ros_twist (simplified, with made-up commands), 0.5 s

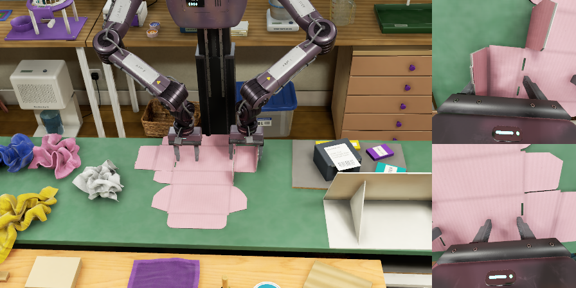R 454 -59 15, 0 0 -100, 1 -100 0, 56. L 445 144 15, 0 -6 -100, 1 -100 6, 87. Base. Camera 1765 203 1203, -76 -9 -65, -8 100 -5

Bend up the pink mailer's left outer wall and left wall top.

right_twist: {linear: {x: 0.000, y: 0.001, z: 0.000}, angular: {x: 0.00, y: 0.00, z: 0.00}}
right_gripper: {position: 0.056}
left_twist: {linear: {x: -0.001, y: -0.015, z: 0.035}, angular: {x: -0.03, y: 0.00, z: 0.00}}
left_gripper: {position: 0.086}
cmd_vel: {linear: {x: 0.000, y: 0.000}, angular: {z: 0.000}}
